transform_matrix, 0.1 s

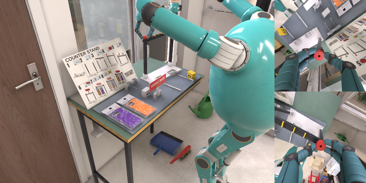R 524 -163 309, 0 0 -100, 44 -90 0, 18, tips 0 -18 145, 12 17 146, -12 16 146. L 554 89 307, 0 -1 -100, 64 77 0, 19, tips 0 18 145, 12 -17 146, -12 -19 146. Base. Camera -206 1001 713, 56 -61 -55, -75 -66 -3
right matrix: 0.900 0.436 0.000 0.524 0.436 -0.900 0.004 -0.163 0.002 -0.004 -1.000 0.309; gripper: 0.018; thumb: 0.000 -0.018 0.145; index: 0.012 0.017 0.146; middle: -0.012 0.016 0.146
left matrix: -0.770 0.638 0.002 0.554 0.638 0.770 -0.007 0.089 -0.007 -0.004 -1.000 0.307; gripper: 0.019; thumb: 0.000 0.018 0.145; index: 0.012 -0.017 0.146; middle: -0.012 -0.019 0.146
base: 0.000 0.000 0.000

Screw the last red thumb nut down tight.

right matrix: 0.999 0.041 0.001 0.525 0.041 -0.999 0.004 -0.163 0.002 -0.004 -1.000 0.309; gripper: 0.003; thumb: 0.000 -0.008 0.142; index: 0.012 0.012 0.144; middle: -0.012 0.009 0.144
left matrix: -0.405 0.915 -0.001 0.555 0.915 0.404 -0.008 0.089 -0.007 -0.004 -1.000 0.307; gripper: 0.003; thumb: 0.000 0.010 0.142; index: 0.012 -0.011 0.144; middle: -0.012 -0.012 0.145
